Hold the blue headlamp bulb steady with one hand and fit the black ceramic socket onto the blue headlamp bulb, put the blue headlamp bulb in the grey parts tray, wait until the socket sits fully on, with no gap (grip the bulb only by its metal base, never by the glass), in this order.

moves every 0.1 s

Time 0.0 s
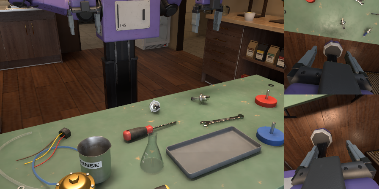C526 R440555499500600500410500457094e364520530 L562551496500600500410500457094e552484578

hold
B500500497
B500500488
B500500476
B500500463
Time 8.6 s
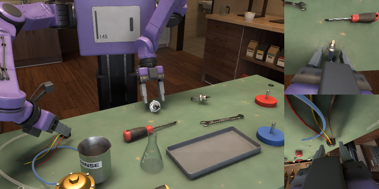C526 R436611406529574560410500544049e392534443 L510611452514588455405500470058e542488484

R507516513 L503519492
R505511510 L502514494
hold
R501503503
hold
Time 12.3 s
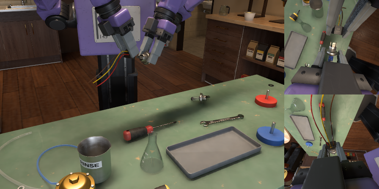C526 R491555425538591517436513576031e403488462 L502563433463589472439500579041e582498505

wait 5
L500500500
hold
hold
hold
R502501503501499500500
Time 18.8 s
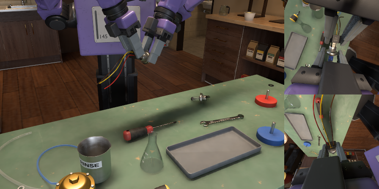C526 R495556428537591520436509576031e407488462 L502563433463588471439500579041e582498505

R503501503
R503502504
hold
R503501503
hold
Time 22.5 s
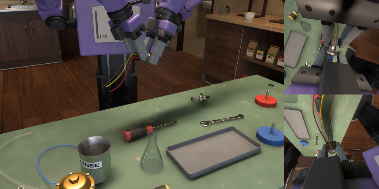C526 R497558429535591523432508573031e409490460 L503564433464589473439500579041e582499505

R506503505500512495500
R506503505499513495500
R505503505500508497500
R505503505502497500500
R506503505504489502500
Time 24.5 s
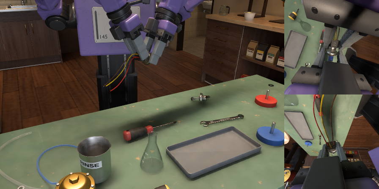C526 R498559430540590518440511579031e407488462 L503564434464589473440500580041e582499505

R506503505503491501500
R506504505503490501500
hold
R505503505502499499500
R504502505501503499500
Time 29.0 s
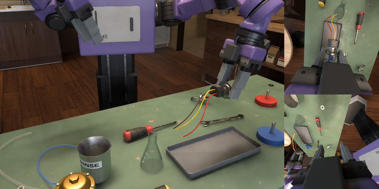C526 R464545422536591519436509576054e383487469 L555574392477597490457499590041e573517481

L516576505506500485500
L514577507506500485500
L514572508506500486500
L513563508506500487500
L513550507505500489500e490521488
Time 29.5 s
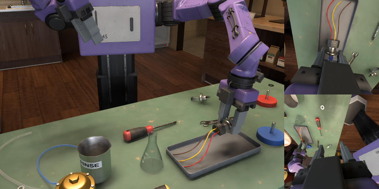C526 R464545422536591519436509576054e383487469 L561602394495600499457499590041e569525475

L511539506504500490500e492518491
L509528505503500492500
L507520504502500494500
hold
L502506501
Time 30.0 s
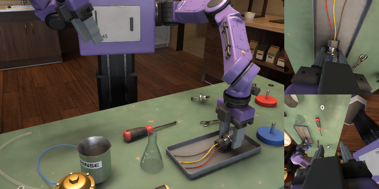C526 R464545422536591519436509576054e383487469 L564614396505600503457499590041e567531473

hold
hold
hold
hold
L501501500500500500521
hold
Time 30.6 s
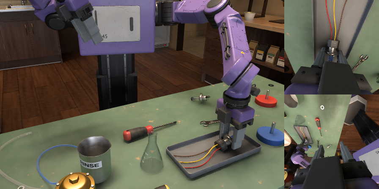C526 R464545422536591519436509576054e383487469 L565614396505600503457499590047e567531473

hold
L500500500
hold
hold
L499493500
L500480500
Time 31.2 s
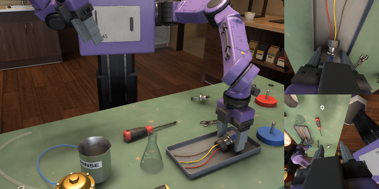C526 R464545422536591519436509576054e383487469 L565614396505600503457499590062e567531473

L500463500
L499447500
L499437500
L499431500e500471508
L499433500e499475507
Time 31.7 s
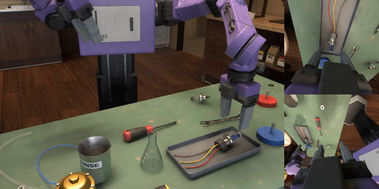C526 R464545422536591519436509576054e383487469 L564593395505600503457500590062e568521475

L499438500
L499452500
L500470500
hold
hold
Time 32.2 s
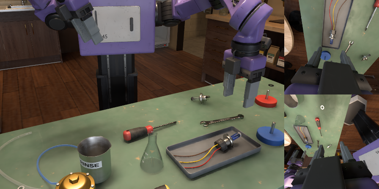C526 R464545422536591519436509576054e383487469 L564578395505600503457500590062e567515477

hold
hold
hold
hold
hold
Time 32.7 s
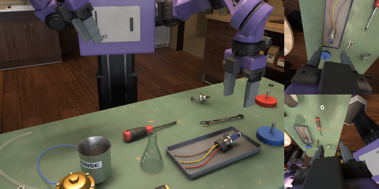C526 R464545422536591519436509576054e383487469 L564578395505600503457499590062e567515477

hold
hold
hold
hold
hold
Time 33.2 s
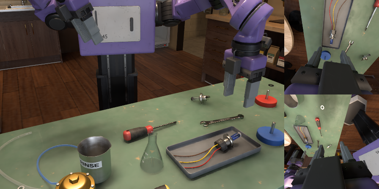C526 R464545422536591519436509576054e383487469 L564578395505600503457499590062e567515477

hold
hold
hold
hold
hold
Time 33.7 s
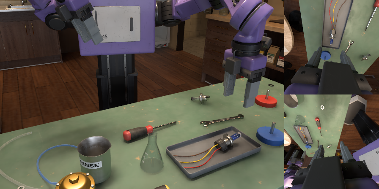C526 R464545422536591519436509576054e383487469 L564578395505600503457499590062e567515477

done
